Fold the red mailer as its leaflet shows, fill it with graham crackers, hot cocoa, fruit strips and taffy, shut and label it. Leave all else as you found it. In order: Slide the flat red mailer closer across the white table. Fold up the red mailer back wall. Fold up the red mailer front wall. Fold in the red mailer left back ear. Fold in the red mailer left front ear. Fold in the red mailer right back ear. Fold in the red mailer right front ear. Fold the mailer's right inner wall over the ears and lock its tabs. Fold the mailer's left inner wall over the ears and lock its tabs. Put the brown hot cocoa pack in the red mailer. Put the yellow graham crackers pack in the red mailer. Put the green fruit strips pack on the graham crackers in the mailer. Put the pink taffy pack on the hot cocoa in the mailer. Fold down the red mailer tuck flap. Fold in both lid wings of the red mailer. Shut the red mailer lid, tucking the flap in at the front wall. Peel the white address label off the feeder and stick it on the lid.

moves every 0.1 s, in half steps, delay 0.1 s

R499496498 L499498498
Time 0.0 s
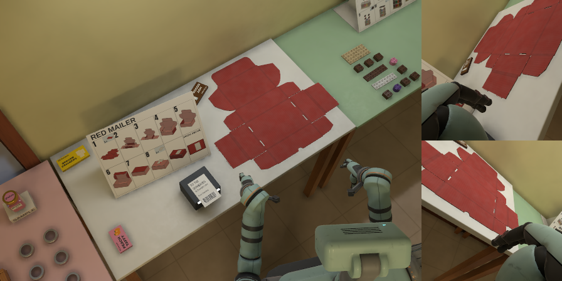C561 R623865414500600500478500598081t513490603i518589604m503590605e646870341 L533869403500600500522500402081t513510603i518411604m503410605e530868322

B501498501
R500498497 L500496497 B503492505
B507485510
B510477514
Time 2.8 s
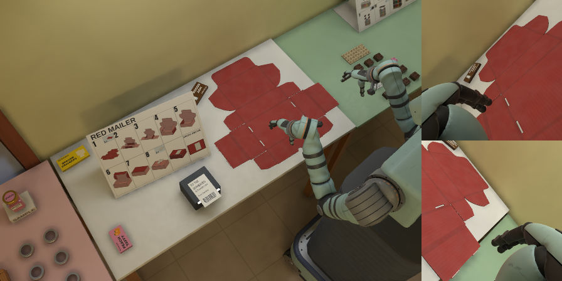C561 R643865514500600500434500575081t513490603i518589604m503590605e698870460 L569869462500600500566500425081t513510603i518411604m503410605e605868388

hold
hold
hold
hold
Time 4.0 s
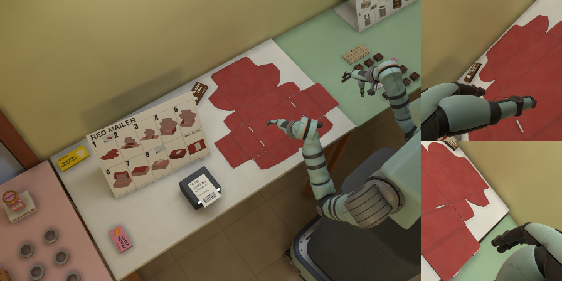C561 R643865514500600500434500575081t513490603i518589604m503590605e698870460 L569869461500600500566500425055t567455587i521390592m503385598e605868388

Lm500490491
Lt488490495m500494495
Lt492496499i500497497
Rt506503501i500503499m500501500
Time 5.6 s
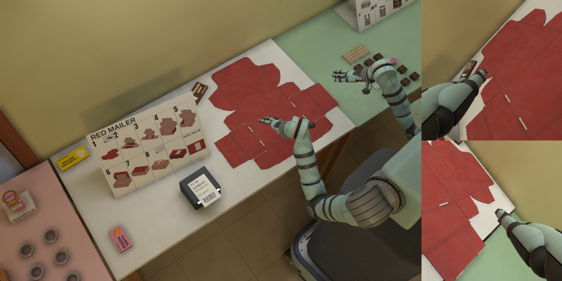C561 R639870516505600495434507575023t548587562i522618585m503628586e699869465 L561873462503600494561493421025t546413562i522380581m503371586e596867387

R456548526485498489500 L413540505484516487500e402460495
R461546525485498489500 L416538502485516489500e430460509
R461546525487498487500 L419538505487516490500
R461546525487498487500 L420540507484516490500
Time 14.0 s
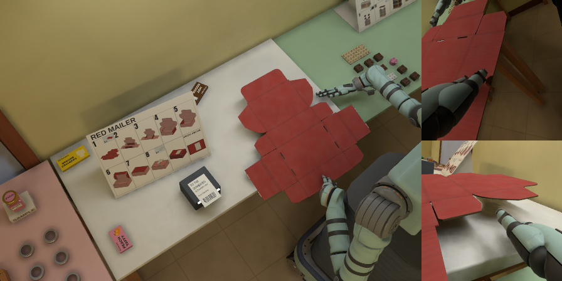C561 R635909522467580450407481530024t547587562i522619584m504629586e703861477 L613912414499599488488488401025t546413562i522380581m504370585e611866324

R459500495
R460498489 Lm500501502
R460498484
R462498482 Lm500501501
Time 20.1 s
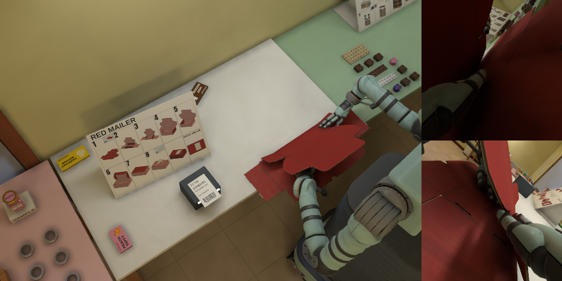C561 R634906496492598484413485452028t547587562i523627572m502629585e705867464 L599915445511595528485530406025t546413562i522380582m503370584e595868340

Ri502479521m505496504
Ri502478522
R502512499506496492500i502478522 Li500505505m497524519
R494500508503494500500i502477522m505496504
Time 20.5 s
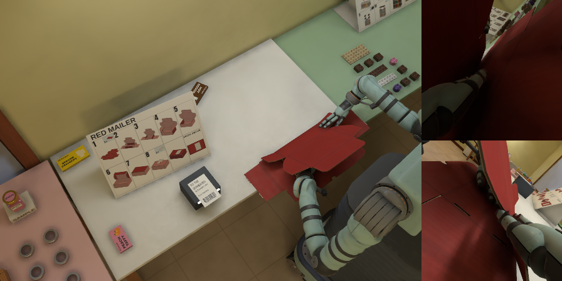C561 R634906496492598484413485452027t547587563i523626574m503628586e705867464 L599915445511595528485529406025t546413562i522380582m504370584e595868341

R486488517502492509500i501476522 Lm497525519
R478482521502492514500i501477519m501500501e476494512 Lm497525520
R474478522501494517500t499501499i501481514m497503497
R468476521499496514500i501484511m496503497
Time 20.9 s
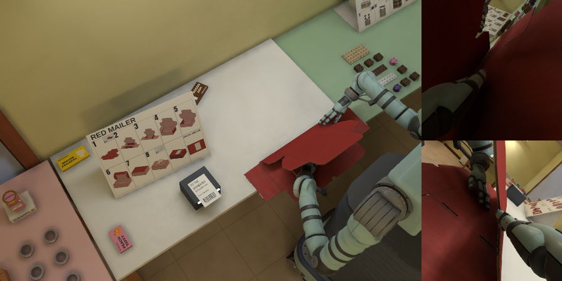C561 R630902500482597482417475450019t548586563i523609591m507626589e702866466 L599915445511595528485530406025t546413562i523380582m504370585e595868341

R467476523495500507500i501494504m497502497 Lm497525520
R466478528490504498500i501501500 Li500505504
R465480529486504493500i500511493 Lm498526520
R474486519491504495500t500500499i499515489 Li500504504
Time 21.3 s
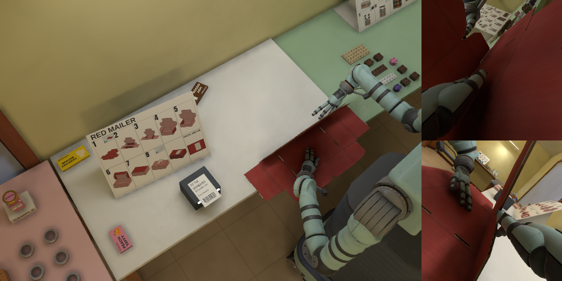C561 R623898506478595476418469452016t547587563i524602597m504628586e696863472 L599915446511595528485530406025t546413562i522381582m503371585e595868340

R488492505497502497500t500501498i499514488 Li500505505
R495492497t499502497i499510491
Rt498502497i500506494
Rt498503497
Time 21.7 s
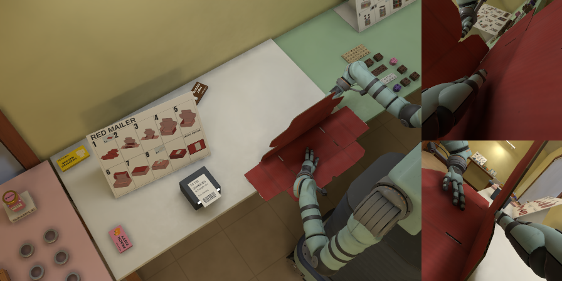C561 R622898507480594473417469453025t547586564i523619583m504628585e693860476 L599915446511595529485530406024t546413562i522381582m504371585e595868340

R494496502493504498500i500502497 Lm498526519
R492502512479508494500t498503497i500501498
R507502528478510492500t499502497
R537500542485508494500t500502497
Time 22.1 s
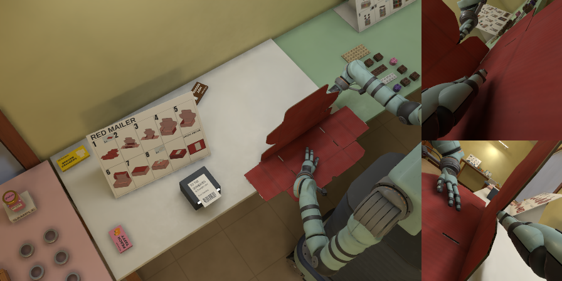C561 R621899509482592465415467459023t544588563i523619583m504628585e691858478 L599915446511595529485530406024t546413562i522381583m504371586e595868340

R565498550492504496500t501500499 Li499504504
R582496554t501499501
R587490539503504495500t501499501 L501510494
R587480514509506490500t501499501 L499496493i500503504
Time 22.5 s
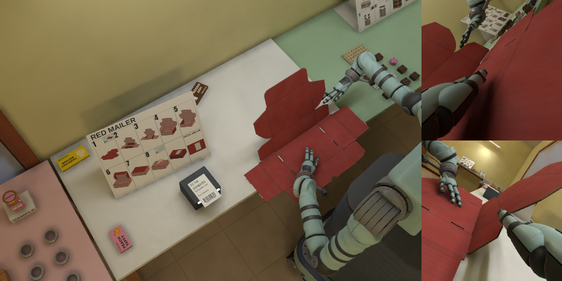C561 R636898520482590461413467464023t546588561i522619584m504628585e695854486 L599915446511595529485530406024t546413562i522381583m503372586e595868340

R584468482513508484500e590532464 L499482493
R578460456512512480500e597532451 L501468492
R557460437508514475500e585522452 L493460482i500497497m499521513
R528466427499516474500 L483458467494500502500i500496495m500514508
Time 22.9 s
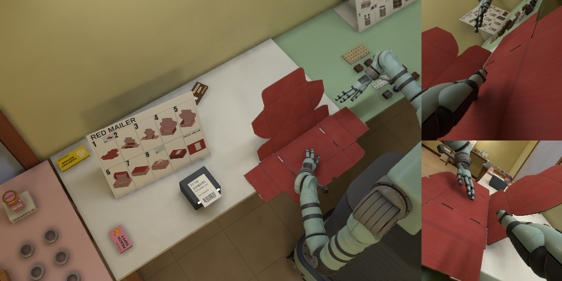C561 R654892515492595471407483469023t546588562i522619584m504628585e714859479 L598909445510596525485526405014t546413562i522384586m502389600e595869340

R504474424493518472500 L469464448497500503500m501500501
R493478423488520471500 L457476427498500504500m502482489e475468432
R486480423488522471500 L448484413499502506500m502479485e475456420
R480482423488522471500 L446490407501502507500m501485488
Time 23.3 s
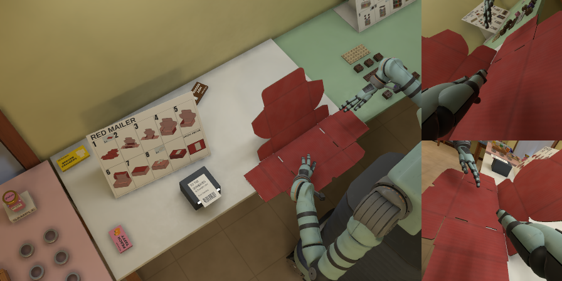C561 R656887499508594467402503483024t546588562i522619584m504628585e726861473 L591903432507597523484524404017t546413562i522380581m503386599e591864330

R465484427487522472500e492498506 L448496403502502506500m500491492
R451488432488524473500e472502513 L451502400503504503500m500494494
R441488435488526473500e460500518 L452508399503504500500m500496496
R438488438488526473500e453498521 L455512399502506499500e473416439
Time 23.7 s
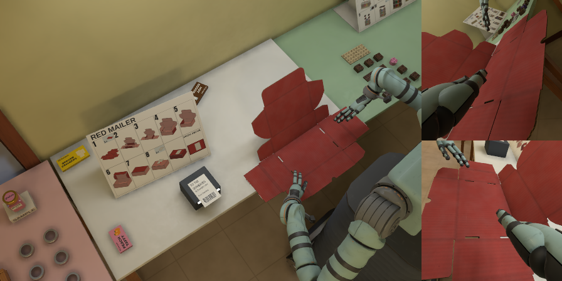C561 R648884484522588457403524499024t546588562i522619584m504628585e725860474 L579902411505597525481526405024t546413562i522380581m503373587e584850311

R437490440490526475500e444496520 L458514400503506500500m500499499e496434449
R437490440490526475500e440496519 L462516401503506500500e526462453
R438490438490526475500e433496517 L483524408505506506500
R436492439491526476500e429494512 L512536417506506513500
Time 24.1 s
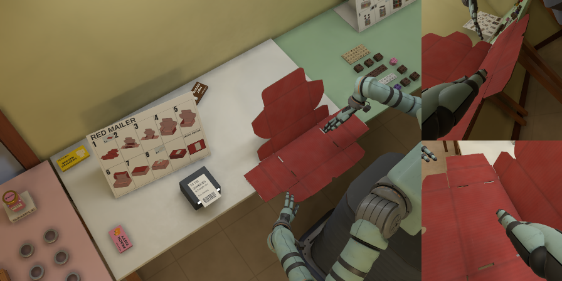C561 R633882470530578445411544515024t546588562i522619584m504628585e712859479 L570906390506596527476528407024t546413562i522380581m503371586e584836299

R430498438491524476500e422494503 L540544438508504519500
R425506438491522479500e414496491 L564550465509504521500
R430514444493520482500e422500482 L577548498508504519500
R443522456496516485500e438502476 L581540531506502516500
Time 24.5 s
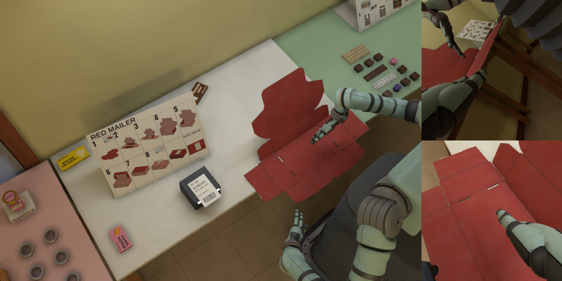C561 R617883456533568435425560526024t546588562i522619584m504628585e695858480 L580916379494594534469531410024t546413562i522380581m503371586e603840294

R463530471498512491500 L582532554505502512500
R487536487 L579524564504500507500
R503538497 L570518569502498506500
R513534500 L560512572503496503500
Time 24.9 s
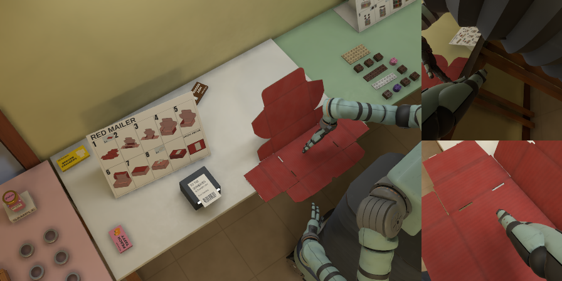C561 R611890451533565432431566529024t546588562i522619584m504628585e686859475 L596923391486592537466531411025t546413562i522380581m503371586e616849299

R513522503 L553506576503492500500e545540548
R508518501497500497500m497501500 L547504578502492499500e562540555
Rm496501500 L532504557502494499500e549528543
Rm495499502 L510500525
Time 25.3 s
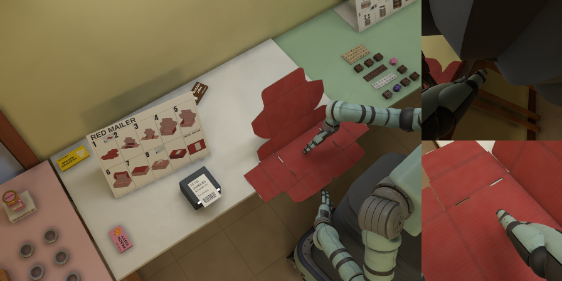C561 R612893451529568433428562532024t546588562i522619584m510630585e689861473 L608925407484591539470533410025t546413562i522380581m503371586e626857309

Rm493500500 L499498506
Rm492500500
Rm491500500
Rm491500501
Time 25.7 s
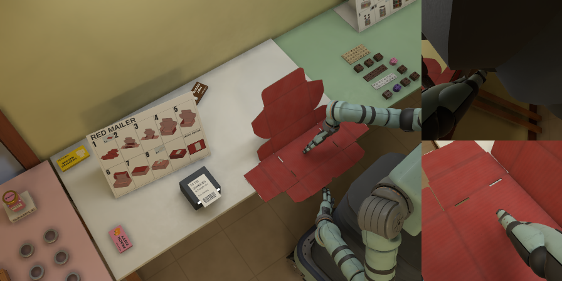C561 R612893451529568433428562532024t546588562i522619584m510629585e689861473 L608925408483591539471533410025t546413562i522380581m503371586e629859312

Rm490499501
Rm489500500 L496500501
hold
Rm488499500
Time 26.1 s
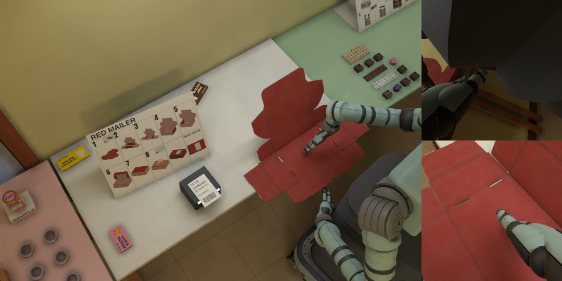C561 R612893451529568433428562532024t546588562i522619584m509629585e689861473 L608926408484591539471533410025t546413562i522380581m503371586e629859312

Rm488499500 L497498503
Rm487499500
Rm487498501 L498494504
Rm486499500 L500482513496496501500
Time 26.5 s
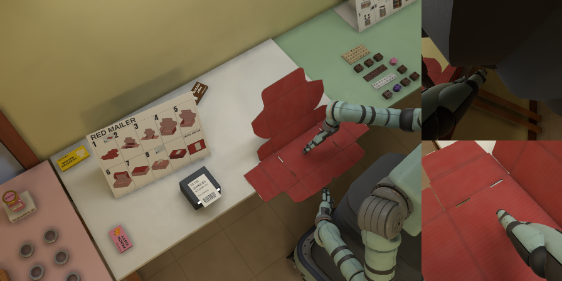C561 R612893451529568433428561532024t546588562i522619584m508629585e689861473 L608925408484591539471533410025t546413562i522380581m503371586e628859312

Rm486499500 L500468518493490501500
Rm485500499 L500460513494492499500
Rm484500499 L502458506496496495500e524494501
L499456506497496490500e506496495
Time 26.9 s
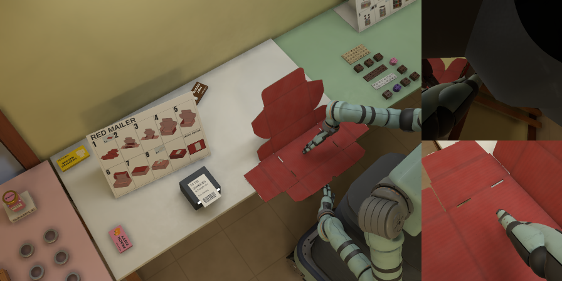C561 R612893451529568433427561531024t546588562i522619583m507629584e689861473 L608919411482592534475530408024t546413562i522380581m504372587e637859315

Rm483499500 L498454510496496483500
Rm483497502 L496452517494496477500m499497497e490506506
L492452522491494476500e477514514
L489456525486494480500m498498497e478520524
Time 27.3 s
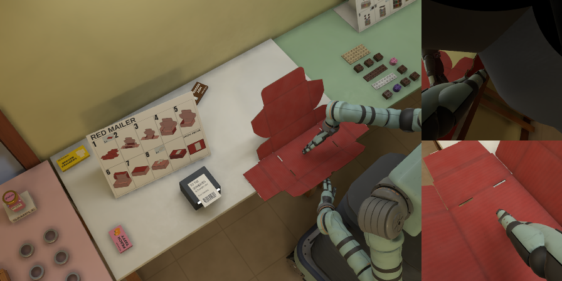C561 R612892451529568433427561531025t546588562i522619583m504631583e689861473 L609910412494595529482528406024t546413562i522380581m505373588e638859315

Rm485495504 L485458526482496484500m497496494e469526531
L482460528480498491500m496493491e457528536
L479464531480498498500m495495494e456528544
Rm489491509 L474468535482498500500m495493492e447528549
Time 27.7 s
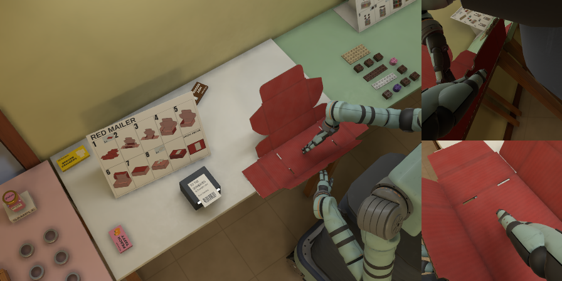C561 R612893451529569433427561531027t546588562i522619583m500634579e689861473 L606902417501599515486515402023t546413562i522380581m506375589e631864321

Rm489491510 L473474536480498501500m494493492e437526552
Rm490490511 L472484539480498501500m494493491e441524557
Rm491489512 L472492539483498501500m493493492e441518557
Rm491488512 L476498533484500503500m492494493e440512547
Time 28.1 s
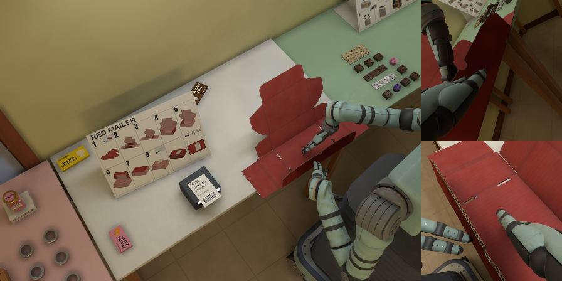C561 R612893451529569434427561531027t546588562i523619583m500634579e689861473 L600898423500600501487501401024t546413562i522380581m506372586e619870332

Rm492488513 L479504528486500502500e456508541
Rm492487513 L485506523488498502500m493497495e475504536
Rm493487513 L488508517491498502500e488502526
Rm493486514 Lm495499499
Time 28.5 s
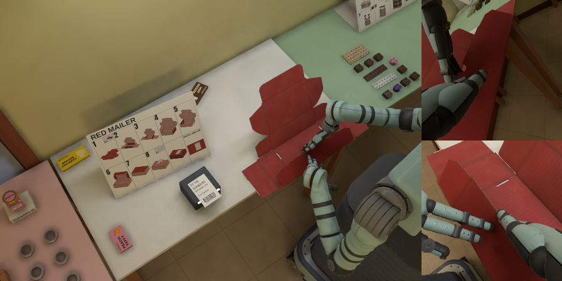C561 R611893452529569434427561532026t546588562i523620583m500633580e689861473 L597898428498600491487491401027t546413562i522380581m503367581e609872341

Rm494486514 L497504505
Rm495485514 Lm494500499
Rm495485515 Lm494501500
Ri500501498m496484515 Lm494501501
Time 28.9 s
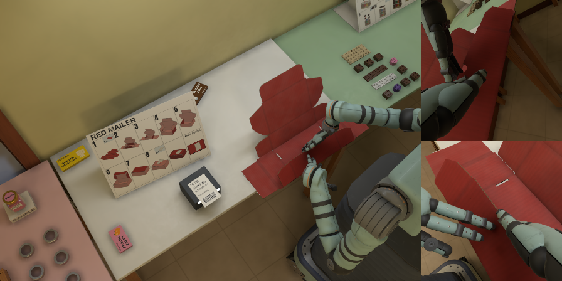C561 R611893452529569434427561532026t546588562i522620582m501633580e689861473 L596898429498600492487492401027t546413562i522380581m504367581e609872342

Rm496483516 L500502500497498500500m495503503
L511496485505498496500m495504504
Ri500502497m496482517 L521492469513500497500m495502502
Rm495482517 L528498461519500497500m497502502
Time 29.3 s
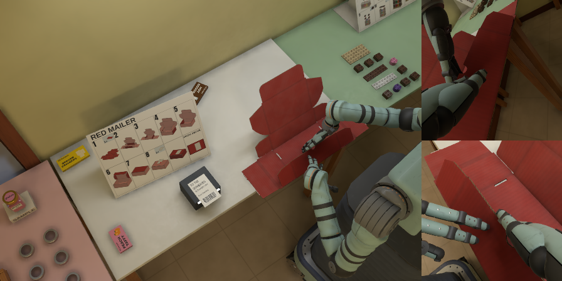C561 R611893452528569434427561533025t546588562i522619583m503632581e689861473 L598898427499600496487496401026t546413562i522380581m501369582e610871340

Rm495482517 L528508459520500496500
L526516460520500496500m499502502
Rm495481518 L518522459519500497500m499502503
L497520453514502498500m501502503e507466434
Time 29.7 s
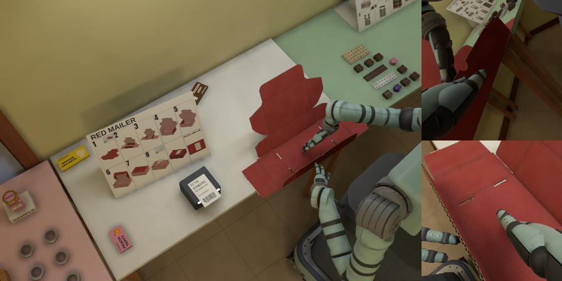C561 R611893452528569434428561533025t546588562i522619583m503632582e689861473 L604899419501599512487512402025t546413562i522380581m499371584e617866324

Rm495480518 L475514442510502499500m504501502e483462433
Rm495478519 L454508432504504499500m504500500e456452432
Rm495478520 L436502423502506499500e436442433
Rm495478518 L426500424502506499500e429436440
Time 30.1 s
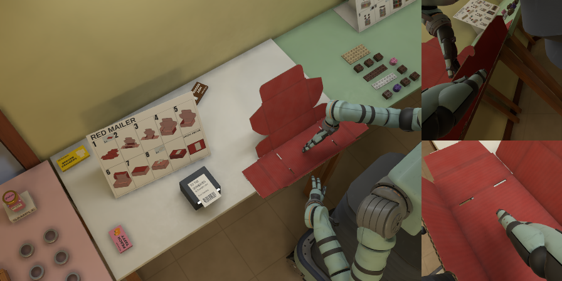C561 R611892452528570434428561533024t546588562i522619583m504628586e689861473 L597902406502598518485518403024t546413562i522380581m503372586e614858309

L421504430500508500500e425436453
Rm495480516 L411508449502512499500e418446477
L402512470504516499500e420464501
Ri500502498 L399512488504516499500e430486522
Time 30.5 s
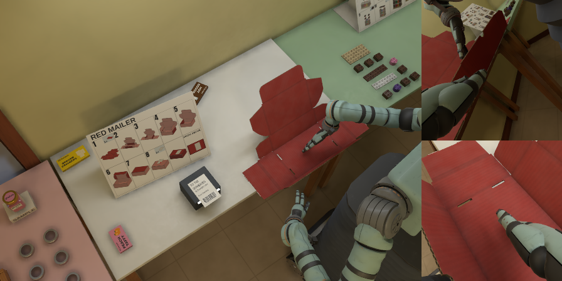C561 R611892452528570434427560533023t546588562i522619583m505626588e689861473 L578904392505598519477520405024t546413562i522380581m503372586e597844299

Rm494481514 L402510504504516499500
L413506533503514500500
Ri500502497m493482513 L423504561500510500500
L428504576500508500500
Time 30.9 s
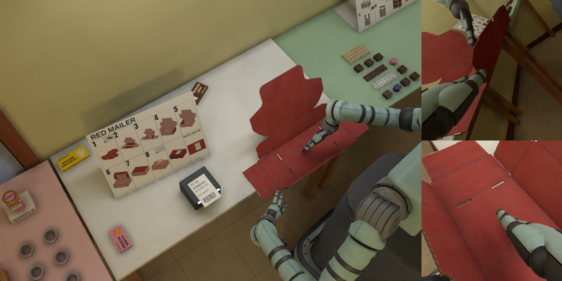C561 R611892452528570434427560533023t546588562i522621581m504626589e689861473 L558907397508597521467523409024t546413562i522380581m503372586e582844307

Rm493483512 L436500574500506500500
Rm493484512 L465498545498504501500
Ri501501498m493485511
Rm493486511
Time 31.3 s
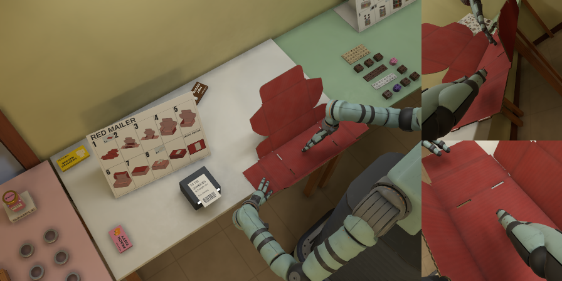C561 R611892453528570434427560533023t546588562i522620582m504625590e689861473 L546907409509597521463522410024t546413562i522380581m503372586e571848323

Rm492487510
Ri500501498m492487510
Ri500502497m492488510 L501498502
Rm492488510 L503498500
Rm492489509
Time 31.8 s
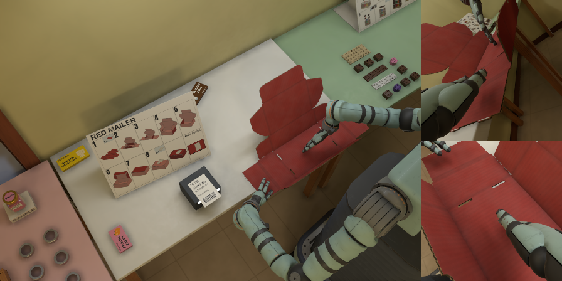C561 R611892452528570434427560533023t546588562i522619583m504627588e689861473 L547907409509597521463522410024t546413562i522380581m503372586e571848323

L503496500
Rm492490509
hold
Rm492490508
Rm492489509 L486498524
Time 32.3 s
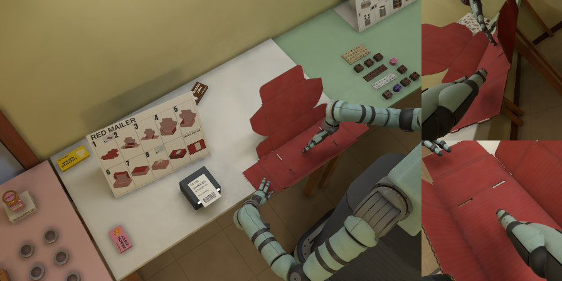C561 R611892452528570434427560533023t546588562i522619583m504627588e689861473 L547907409509597521463522410024t546413562i522380581m503372586e571848323

Rm492490508 L463500559
Rm491490508 L449500582500502500500
L446498589
Rm492491508 L449498589501502502500
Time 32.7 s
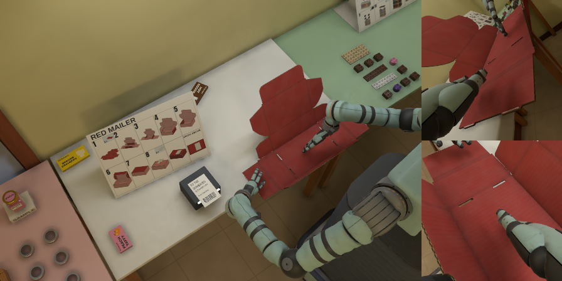C561 R611892452528570434427560533023t546588562i522619583m504627587e689861473 L539908422509597521462523410024t546413562i522380581m503372586e566850335

Rm492491508 L455498584
Ri500502498 L475502573
Ri500502497m491492507 L500510560
L522512545
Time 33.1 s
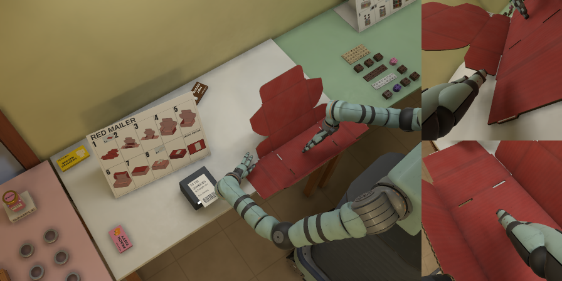C561 R611892452528569434427560533024t546588562i523620582m504627587e689861473 L532909439510597521461523411024t546413562i522380581m503372586e561849357

Ri500502497m491493506 L534510531
Ri500502498 L537500510500502500500
Ri500502497m491493506 L534486485500506500500
L535476471500508500500
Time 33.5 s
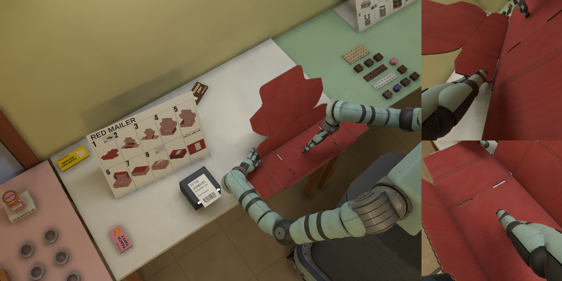C561 R611892452528569434427561533024t546588562i522621582m504628587e689861473 L538910443509597521460523411024t546413562i522380581m503372586e563851360

Ri500500499m491494506 L538472468500512500500i501500500
Ri500499501 L545474478500516500500
Rm491494505 L552480491500518500500i502500500
L554490505499522498500
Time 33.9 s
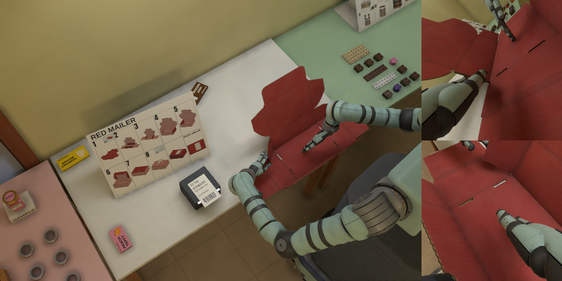C561 R612892452528569434427561533024t546588562i522621581m504628587e689861473 L548905438510597520452522415024t546413562i521380581m503372586e563851350

L552498519500524497500
L550504531502522499500
L545510541500520500500
L537514547500516500500i500499500m502499500
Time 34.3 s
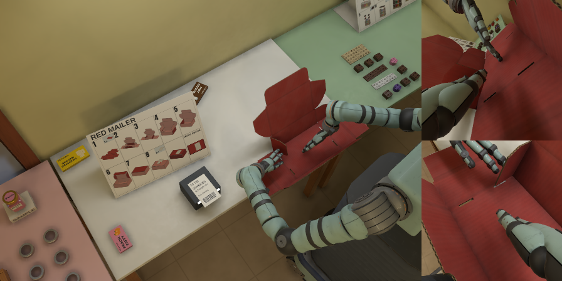C561 R611892452528569434427561533024t546588562i522620582m504628587e689861473 L559905442514597518439523424024t546413562i523380582m502372586e564852353

L531516552500512500500
Rm492495505 L520514540500508500500
Li499500499m500502502
Lm500503503
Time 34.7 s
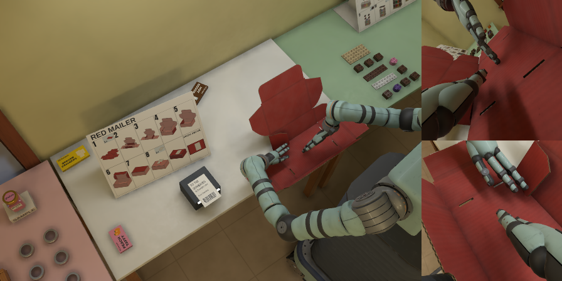C561 R612892452528569434427561532024t546588562i522620582m504628587e689861473 L564909451516597517433523430025t546413562i523379581m504371586e566854364

Rm491495504 Li500499498m499502501
Rm491495504 L493494485498498501500i500499499m499499499
Rm491496503 L483488464498494501500i500498498m499498498
Rm491495504 L476488452500490500500m499498498
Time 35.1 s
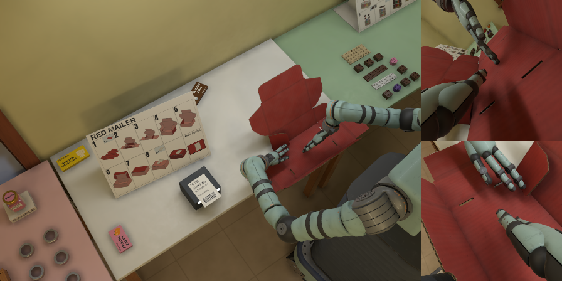C561 R612892452528569434427561532024t546588562i522620582m504628586e689861473 L563908449515597517433522429024t546413562i522380583m504371586e566854363

L471490449499486498500i500498498m499499498
L471494446499484498500
L473498439500484500500m499500500
L483502426500488500500m500501501
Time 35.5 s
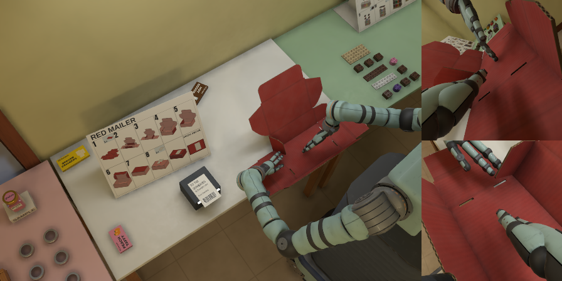C561 R612892452528569434427561532024t546588562i522620582m504628586e689861473 L557906437513597518442522422026t546413562i522379581m504370584e565853351

L491502411500492500500
L495502403500494500500
L495502397
L499502399499496498500
